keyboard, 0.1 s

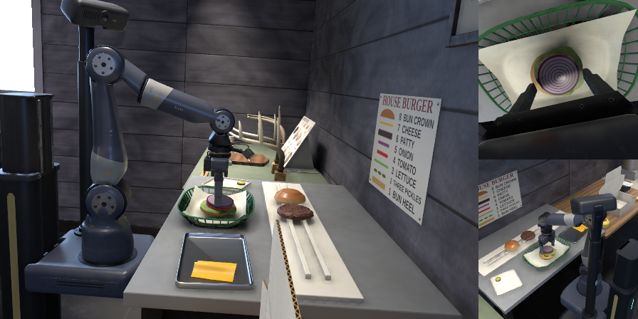R -42 336 1124, 0 100 2, 6 2 -100, 95. Base. Camera 391, 1 19 98, 100 -6 0

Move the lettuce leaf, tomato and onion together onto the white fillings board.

> d2 s1 i1 q4
